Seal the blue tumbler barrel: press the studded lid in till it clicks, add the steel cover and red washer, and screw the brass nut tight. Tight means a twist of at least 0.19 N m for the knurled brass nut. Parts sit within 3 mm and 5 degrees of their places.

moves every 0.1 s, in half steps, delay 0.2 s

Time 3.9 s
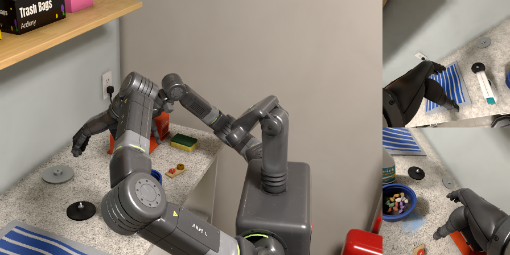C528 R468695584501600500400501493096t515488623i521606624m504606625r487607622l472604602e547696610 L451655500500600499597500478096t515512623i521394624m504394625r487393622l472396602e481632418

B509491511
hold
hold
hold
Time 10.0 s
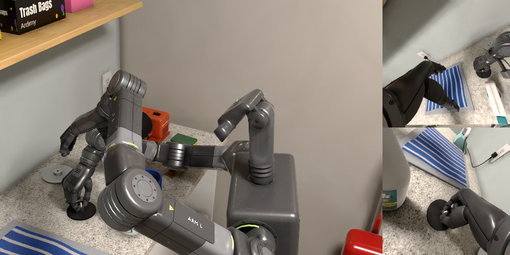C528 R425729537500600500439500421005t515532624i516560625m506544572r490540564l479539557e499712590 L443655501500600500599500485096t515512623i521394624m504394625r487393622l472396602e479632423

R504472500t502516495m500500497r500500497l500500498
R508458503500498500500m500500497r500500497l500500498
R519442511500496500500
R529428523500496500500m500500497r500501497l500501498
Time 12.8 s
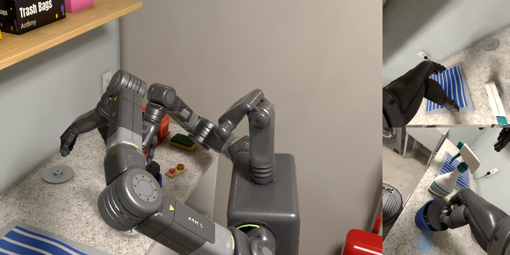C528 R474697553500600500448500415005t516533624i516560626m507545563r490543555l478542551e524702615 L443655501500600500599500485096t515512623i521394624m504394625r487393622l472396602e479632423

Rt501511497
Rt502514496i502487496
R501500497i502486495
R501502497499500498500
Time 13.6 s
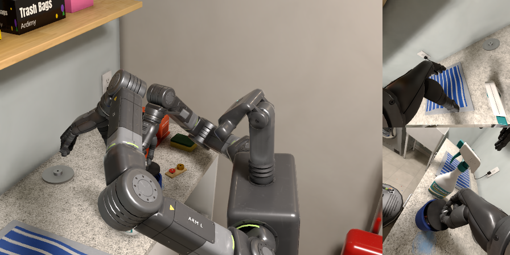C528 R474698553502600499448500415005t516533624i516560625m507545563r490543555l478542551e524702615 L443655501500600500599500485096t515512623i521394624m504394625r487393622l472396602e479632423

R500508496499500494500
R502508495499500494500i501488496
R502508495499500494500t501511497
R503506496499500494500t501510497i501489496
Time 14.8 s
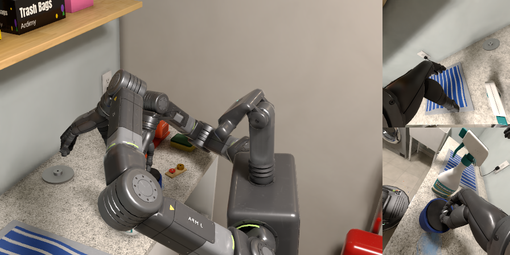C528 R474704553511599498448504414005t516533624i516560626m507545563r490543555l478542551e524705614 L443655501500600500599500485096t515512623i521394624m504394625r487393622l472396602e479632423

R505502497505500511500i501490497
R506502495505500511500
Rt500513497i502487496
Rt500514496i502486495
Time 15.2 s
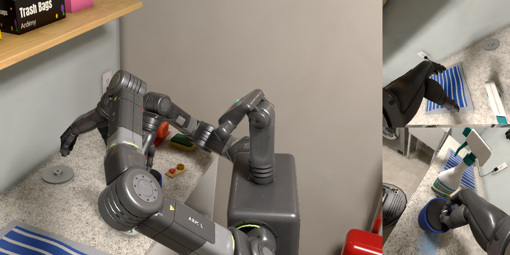C528 R474705553506600500448503414005t517532624i516560625m507545563r490543555l478542551e525705614 L443655501500600500599500485096t515512623i521394624m504394625r487393622l472396602e479632423

Rt500513496
Rt500512496i501488496
Rt500510497i502490497
R501500497t500509497i502491497
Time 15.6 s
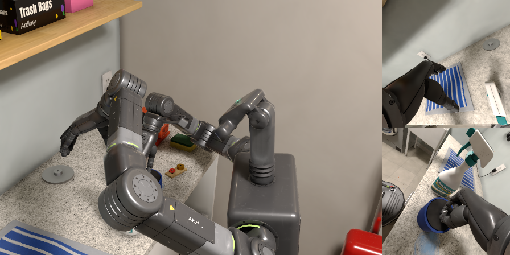C528 R474705552503600502448503415005t516533624i516560625m507545563r490543555l478542551e526705615 L443655501500600500599500485096t515512623i521394624m504394625r487393622l472396602e479632423

R501504497i501491497
R501508497
R502512499t499513496i501489497
R502516499t500517495i502486496
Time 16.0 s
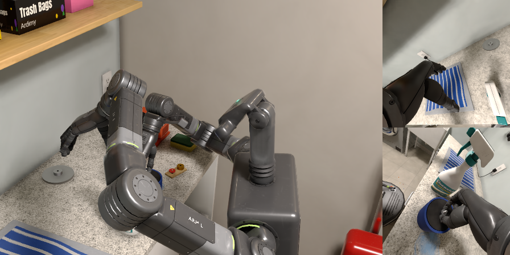C528 R474706552503600501448503415006t517532624i516560625m507545563r490543555l478542551e526705615 L443655501500600500599500485096t515512623i521394624m504394625r487393622l472396602e479632423

R502518499502500499500t500518494i502485495
R500524500
R500526500t500516495
R500530500
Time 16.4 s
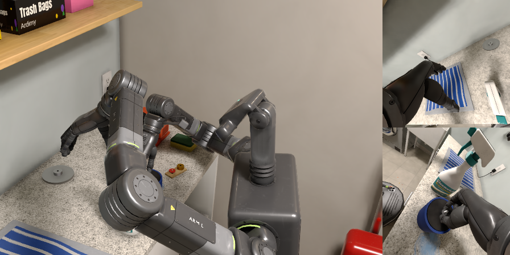C528 R474706552502600501448502415005t516532624i516559625m507545562r490543555l478542551e527706615 L444655501500600500599500485096t515512623i521394624m504394625r487393622l472396602e479632423

R500498500502500499500t501518495i503485495
hold
hold
hold
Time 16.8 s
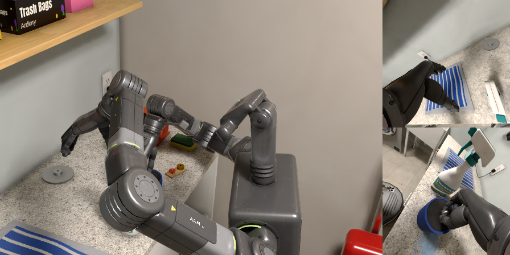C528 R475706552502600501448502415006t516531624i516558625m507545562r490543555l478542551e527706615 L444655501500600500599500485096t515512623i521394624m504394625r487393622l472396602e478632423

hold
hold
R502496499503498496500t500510497i501491497
R502490499t500501500i500499500
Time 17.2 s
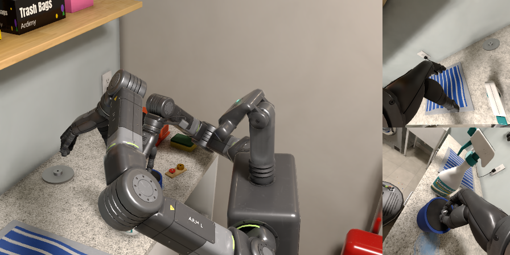C528 R474706552502600501448502415006t517531624i517559625m507545562r490543555l478542551e527706615 L443655501500600500599500485096t515512623i521394624m504394625r487393622l472396602e479632423

R501480497502500499500t500499500i500501500
R499470498i500499500
R486460503500508500500t500499500i500500499
R463458512500516500500t499496500i499505500m500500502r500499502l500499501
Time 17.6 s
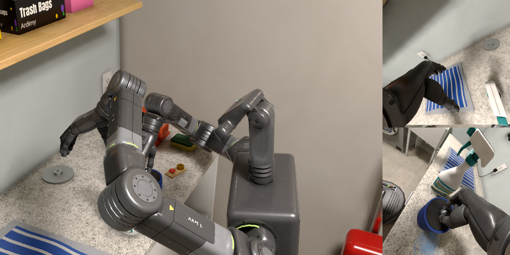C528 R474705552503600502448504415008t517530625i517560626m507545563r490543555l478542551e525705614 L443655501500600500599500485096t515512623i521394624m504394625r487393622l472396602e479632423

R433474522500526500500t499491500i499511500m500497504r500496503l500500503
R409494532501534502500t499488500i499514500m500500505r500499505l500499503
R398510537501538502500t499492500m500499507r500499504l501498506
R397516540501540502500i499506500m500500506r500500507
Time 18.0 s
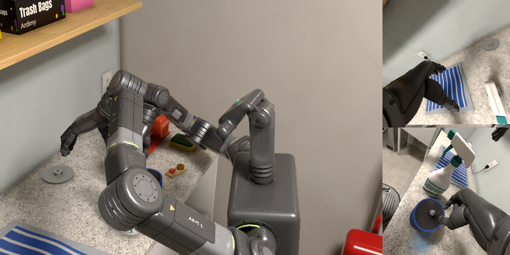C528 R469698554503600502442503419011t517528625i516563625m507545564r490542557l478541552e519701613 L443655501500600500599500485096t515512623i521394624m504394625r487393622l472396602e479632423

R398520542501540502500t499499500m500500506r500499505l500500503
R400522541500540504500r500499503l500500502
R401526543502538504500r500500501
R402530545502538504500r500500501
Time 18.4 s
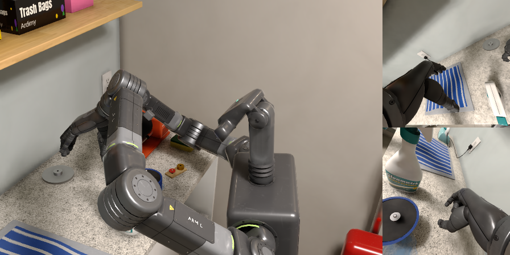C528 R446701564504600501420504440026t516519625i515575625m507543572r490540564l478540558e514700609 L443655501500600500599500485096t515512623i521394624m504394625r487393622l472396602e479632423

R402532545501538502500
R403534544501538502500
R405534543502538504500
R408534539502536504500
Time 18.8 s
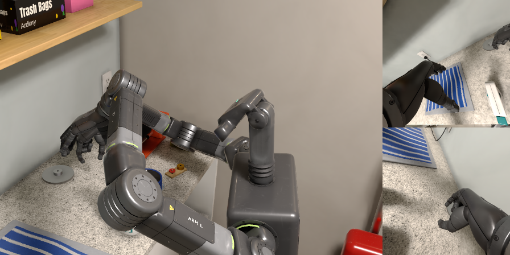C528 R425707573503600500407503463026t515518625i515575625m507544574r490540566l478539559e507700604 L443655501500600500599500485096t515512623i521394624m504394625r487393622l472396602e479632423

R413530532502532504500
R425526524502528504500
R439518517502522504500
R453514512501518502500
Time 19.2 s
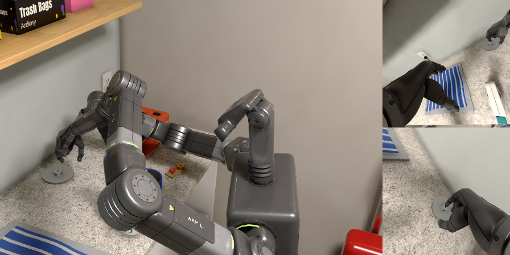C528 R406714581503600499401503487026t515518625i515575625m507544574r490540566l478539559e498698596 L443655501500600500599500485096t515512623i521394624m504394625r487393622l472396602e479632423

R468508507501512502500
R481504503501508502500
R493500499
hold
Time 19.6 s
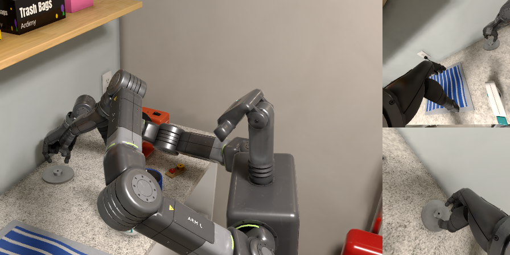C528 R395718584502600499400502500026t515518625i515575625m507544574r490540566l478539559e492694588 L443655501500600500599500485096t515512623i521394624m504394625r487393622l472396602e479632423

R502498499
hold
hold
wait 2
R504508498
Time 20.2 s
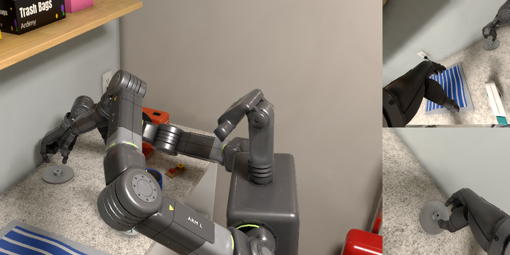C528 R394718585502600499400502502026t515518625i515575625m507544574r490540566l478539559e492694587 L443655501500600500599500485096t515512623i521394624m504394625r487393622l472396602e479632423

R504518498
R504530500
R504534500
R504534498
R503526496t500503500i500497500
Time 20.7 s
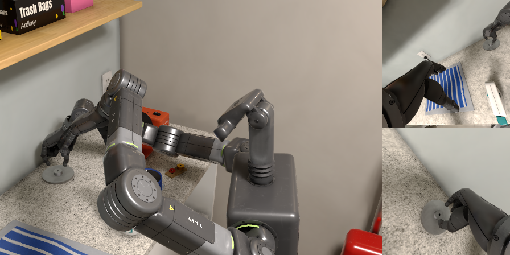C528 R394722585502600499400502502026t515518625i515575625m507544574r490540566l478539559e492696588 L443655501500600500599500485096t515512623i521394624m504394625r487393622l472396602e479632423

R503516496t500506500i500495500
R504508498i500495500
Rt500505500i500495500
R501498497t500505500i500495500
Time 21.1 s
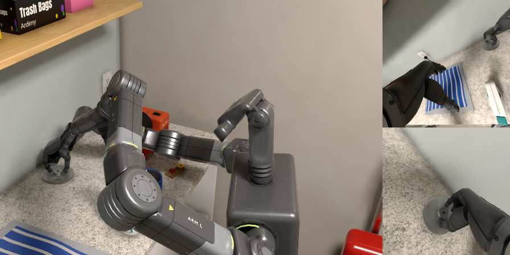C528 R395729585502600499400502502023t515521625i515573626m507544574r490540566l478539559e493700588 L443655501500600500599500485096t515512623i521394624m504394625r487393622l472396602e479632423

R501498497t500502499i500497499
Rt500508498i501492498m500500499r500500499l501500499
Rt501514496i502487496m500500497r500500497l501500497
Rt501517495i502484495
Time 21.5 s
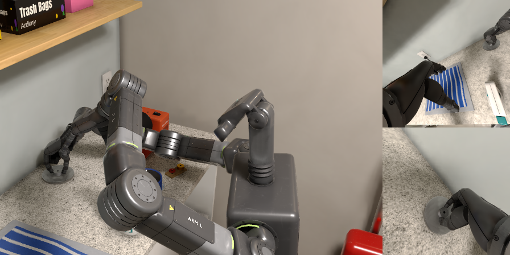C528 R395729585502600499400502502016t515525625i515568625m507544574r490540566l478539559e493700588 L443655501500600500599500485096t515512623i521394624m504394625r487393622l472396602e479632423

Rm500500497r500500497
R504492498m500500497r500500497l500500498
R504486498i502485496m500500497l501501498
R511474495501498502500m500500497r500500497l501501498
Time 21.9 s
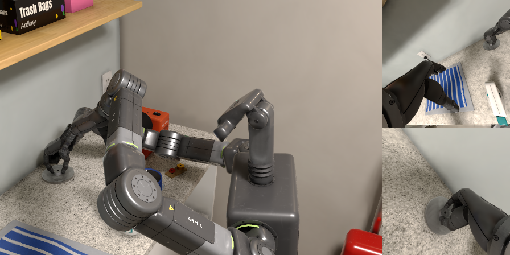C528 R395729585502600499400502502012t515528624i515566624m507544571r490540563l479540556e493700588 L443655501500600500599500485096t515512623i521394624m504394625r487393622l472396602e479632423

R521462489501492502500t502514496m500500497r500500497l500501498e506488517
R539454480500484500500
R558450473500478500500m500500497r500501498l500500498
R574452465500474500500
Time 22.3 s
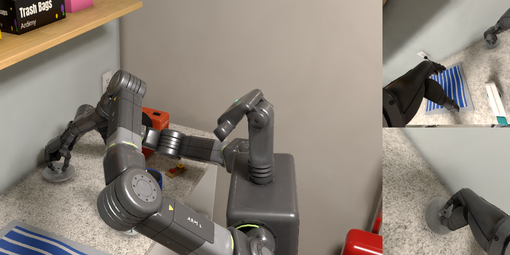C528 R396725584501600499400501499012t515528623i515566625m507544567r490540559l479541554e495699590 L443655501500600500599500485096t515512623i521394624m504394625r487393622l472396602e479632423

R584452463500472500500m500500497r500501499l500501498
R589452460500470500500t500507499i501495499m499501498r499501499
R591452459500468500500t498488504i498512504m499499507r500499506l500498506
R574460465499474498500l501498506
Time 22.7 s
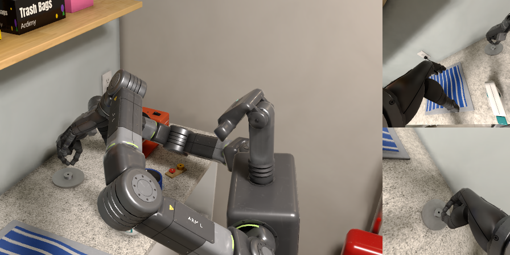C528 R410715578500600500402500482000t517540620i517553621m507544564r490541558l479541552e502701598 L443655501500600500599500485096t515512623i521394624m504394625r487393622l472396602e479632423

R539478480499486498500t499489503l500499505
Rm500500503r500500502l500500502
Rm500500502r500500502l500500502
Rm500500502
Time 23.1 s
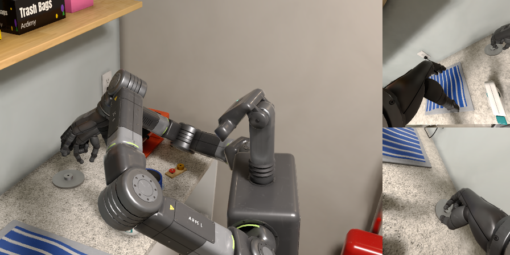C528 R424708572500600500406500466009t515529624i515564625m506543570r491540563l479539557e507701604 L444655501500600500599500485096t515512623i521394624m504394625r487393622l472396602e479632423

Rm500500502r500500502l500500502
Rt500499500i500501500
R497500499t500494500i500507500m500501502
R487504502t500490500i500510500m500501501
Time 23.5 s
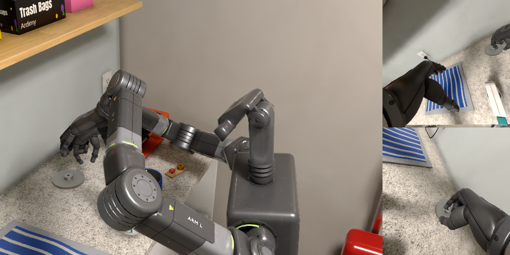C528 R424708572500600500406500466011t515528625i515565625m506543573r491540565l479539559e507701603 L443655501500600500599500485096t515512623i521394624m504394625r487393622l472396602e479632423

R470512508500502500500
R456520515500506500500
R446526518501506502500
R445526519501506502500
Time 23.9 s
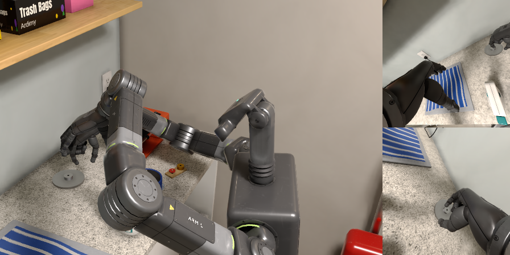C528 R421710573501600500406500466024t515520625i515574625m506544574r490540566l478539560e506701602 L443655501500600500599500485096t515512623i521394624m504394625r487393622l472396602e479632423

R450522516
R462518512501504502500
R472512507
R484506504
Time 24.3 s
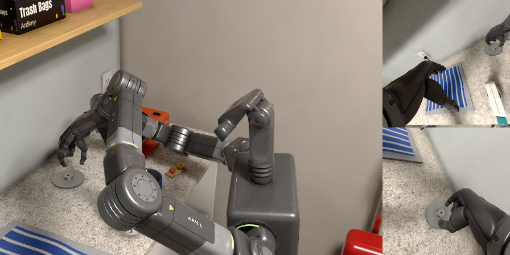C528 R410715577501600499405500470026t515518625i515575625m506544574r490540566l478539560e501701597 L443655501500600500599500485096t515512623i521394624m504394625r487393622l472396602e479632423

R492500502
hold
R501498497
hold
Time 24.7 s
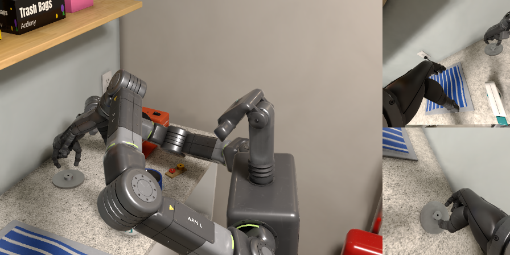C528 R405718578500600500404500471026t515518625i515575625m506544574r490540566l478539560e498700595 L443655501500600500599500485096t515512623i521394624m504394625r487393622l472396602e479632423

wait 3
R504508498
R504520498
R504532500
R504536498
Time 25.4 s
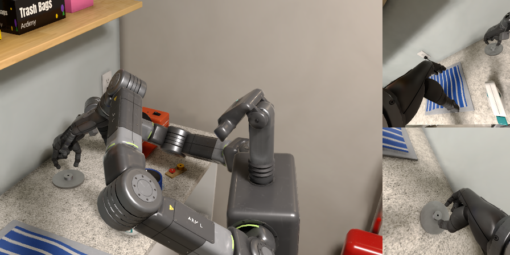C528 R405719578500600500404500471026t515518625i515575625m506544574r490540566l478539560e499700595 L443655501500600500599500485096t515512623i521394624m504394625r487393622l472396602e479632423

R504536498
R502526499t500505500i500498500
R502518499t500507500i500492500
R502510499i500490500
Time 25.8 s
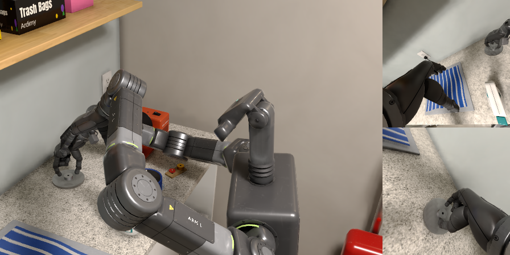C528 R406727578500600500404500471026t515518625i515575625m506544574r490540566l478539560e500705595 L443655501500600500599500485096t515512623i521394624m504394625r487393622l472396602e479632423

Rt500505500i500496500
Rt500501500
Rt500506499i500495499m500500499r500501499l501500499
Rt501512497i501488497m500500497r500500497l501500497
Rt501517495i502483495
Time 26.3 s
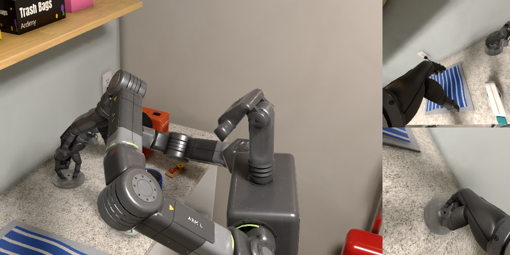C528 R405729579500600500404500471016t515525625i515568625m506544574r490540566l478539560e501706595 L443655501500600500599500485096t515512623i521394624m504394625r487393622l472396602e479632423

Rm500500497r500500497l500500497
Rt501516495i502484495m500500497r500500497l500500498
R503492496m500500497l500500498
R503486496m500500497r500500497l501501498
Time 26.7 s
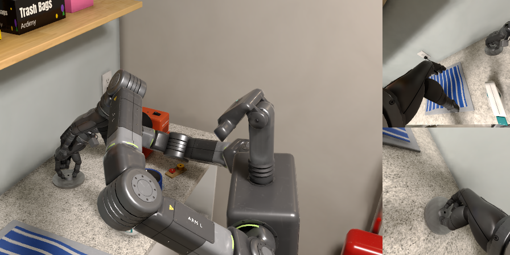C528 R405729579500600500404500471012t515528624i515566625m506544571r491540563l479539557e501706595 L443655501500600500599500485096t515512623i521394624m504394625r487393622l472396602e479632423

R507474496500498500500m500500497l501501498
R517462494500492500500m500500497r499500497l500501498
R536452487500482500500
R557446476500474500500t502515496m500500497r500501498l500500498
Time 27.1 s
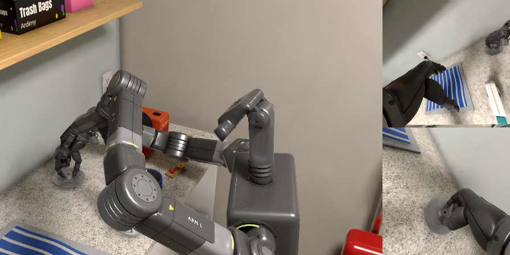C528 R406727578500600500405500470012t515528624i515566625m507544567r491540560l479540554e501705596 L443655501500600500599500485096t515512623i521394624m504394625r487393622l472396602e479632423

R574444470500470500500
R582442468500468500500m500501498l500501499
R585438464500468500500r499501499l500501499e525486528
R583436461501468497500e521482523
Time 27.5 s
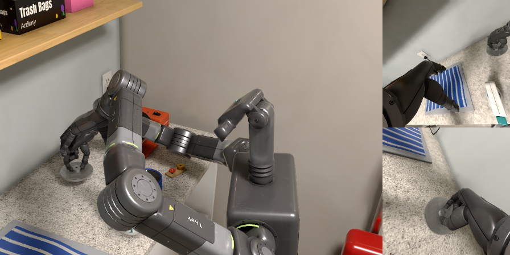C528 R416717575499600500410500455012t515528624i515566625m507544564r490540557l479541552e505704600 L443655501500600500599500485096t515512623i521394624m504394625r487393622l472396602e479632423

R582434459499468498500
R580434458499470498500r500502499
R582436459499472498500
R586442457499474498500
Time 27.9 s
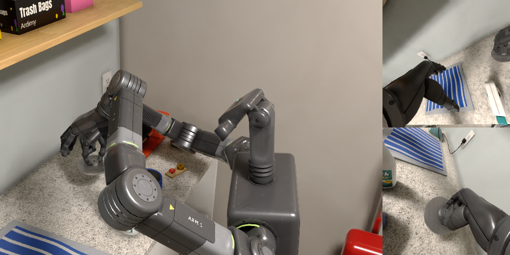C528 R431706569499600501421500439012t515528624i515566625m507545563r490541556l478541551e509701605 L443655501500600500599500485096t515512623i521394624m504394625r487393622l472396602e479632422

R592458456499476498500
R593474458499478498500
R589490464499482498500
R581502471499484498500
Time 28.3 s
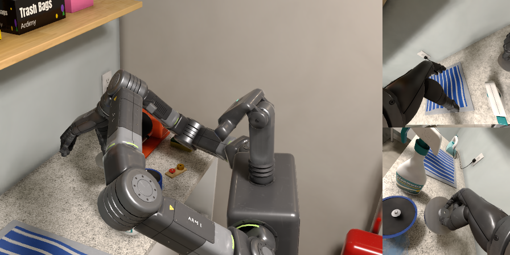C528 R450694559499600500436500423012t515528624i515566625m507545563r490543556l478542551e511699608 L443655501500600500599500485096t515512623i521394624m504394625r487393622l472396602e479632423

R568508475499488498500
R555508479499490498500
R539504485500492500500
R526502489
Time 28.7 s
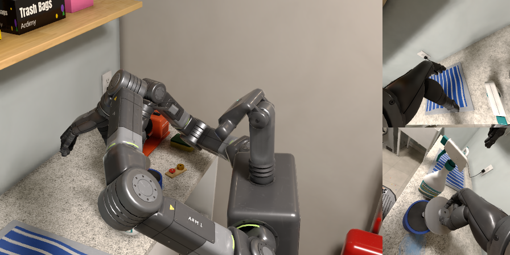C528 R466694554500600500445500417012t515528624i515566625m507545563r490543556l478542551e517701611 L443655501500600500599500485096t515512623i521394624m504394625r487393622l472396602e479632423

R514500493499498498500
hold
hold
hold
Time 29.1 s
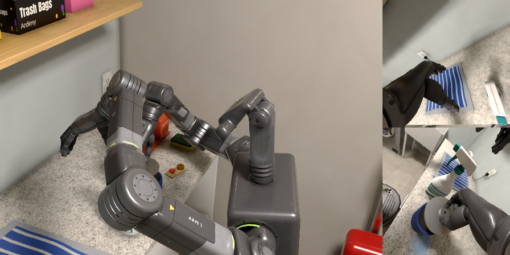C528 R472695552499600500448500415012t515528624i515566625m507545563r490543556l478542551e519702612 L443655501500600500599500485096t515512623i521394624m504394625r487393622l472396602e479632423

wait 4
R504498498
R505502497
R506504499
R506506499
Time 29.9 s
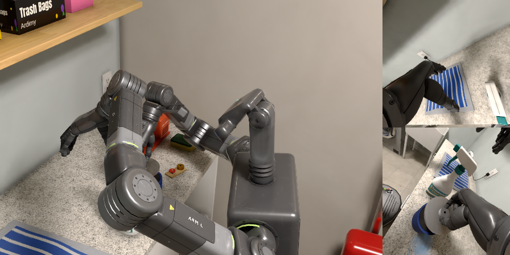C528 R472695552500600500448500414012t515528624i515566625m507545563r490543556l478542551e519702612 L443655501500600500599500485096t515512623i521394624m504394625r487393622l472396602e479632423

R506506499
R508508498
R508508498
R507506501
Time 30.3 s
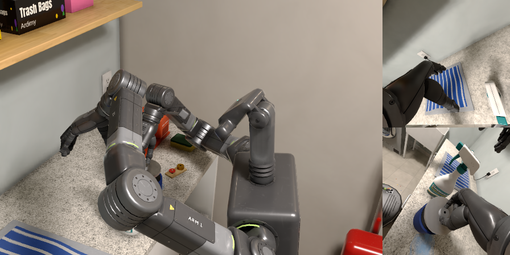C528 R473697552500600500448500414012t515528624i515566625m507545563r490543556l478542551e521703613 L443655501500600500599500485096t515512623i521394624m504394625r487393622l472396602e479632423

R507506501
R506506499
R505508497
R505506497
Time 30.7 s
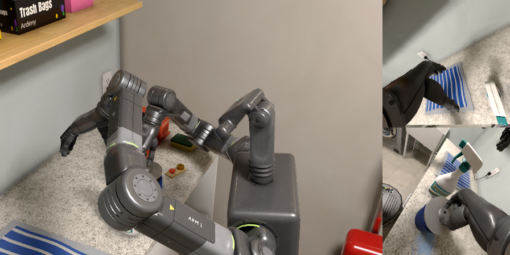C528 R475699552500600500448500414012t515528624i515566625m507545563r490543556l478542551e523704614 L443655501500600500599500485096t515512623i521394624m504394625r487393622l472396602e479632423

R504506498
R504508498
R504510498
R502508499
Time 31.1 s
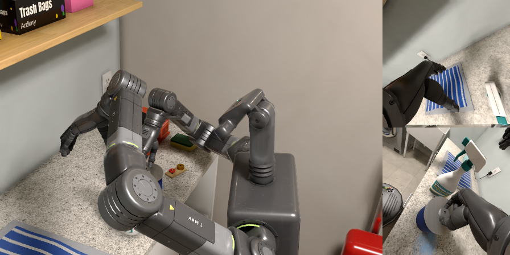C528 R475701552500600500448500415012t515528624i515566625m507545563r490543556l478542551e525705614 L443655501500600500599500485096t515512623i521394624m504394625r487393622l472396602e479632423

R501508497
R501508497
R503508496
R501506497
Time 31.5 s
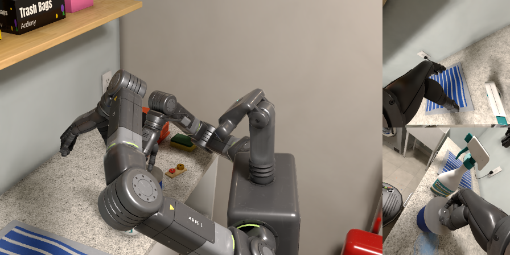C528 R475704552500600500448500415012t515528624i515566625m507545563r490543556l478542551e526706615 L443655501500600500599500485096t515512623i521394624m504394625r487393622l472396602e479632423

hold
R502500499t501515496i503484495
hold
hold
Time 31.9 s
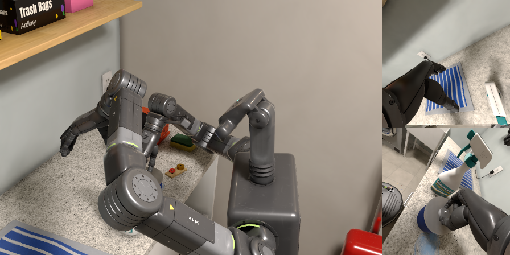C528 R475705552500600500448500414012t515528624i515566625m507545563r490543556l478542551e527707615 L443655501500600500599500485096t515512623i521394624m504394625r487393622l472396602e479632423

hold
R503496496t501508498i501492498 L498500487
R503494496t501500500i499500500 L496502475
Rt500499500i500501500 L491506455
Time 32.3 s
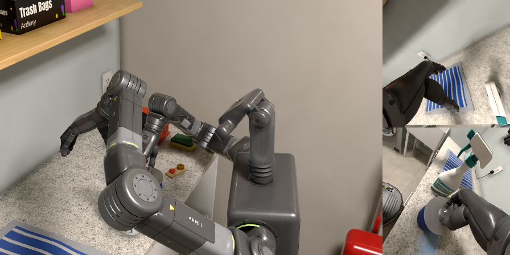C528 R475705552500600500448500414012t514528624i516566625m507545563r490543556l478542551e528707615 L443655501500600500599500485096t515512623i521394624m504394625r487393622l472396602e479632423

R501492497t500499500i500501500 L486508436
R501484497t500498500i501502500 L480512416
R501474497t500497500i500502500 L476514402
R494458501t500493500i500506500m500499504r500499504l500500502 L475516401e513530420
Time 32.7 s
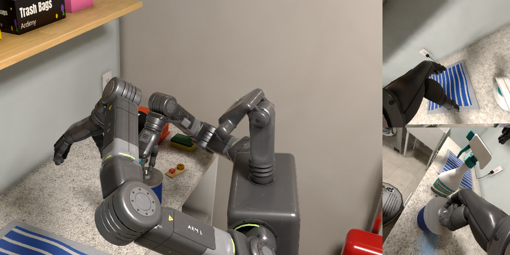C528 R475705552500600500448500415015t514526624i515568625m507545563r490543556l478542551e527706615 L441657493500600500599500485096t515512623i521394624m504394625r487393622l472396602e478635415

R481446507m500498507r500499503l500499503 L477514404e519528426
R456448520i500504500m500498507r500498507l501498506e461468488 L480512416e519526435
R435464530t501498500i500502500m500500506r500499504e470460495 L481512427
R428480536m500501505l500500503e477466494 L485508443
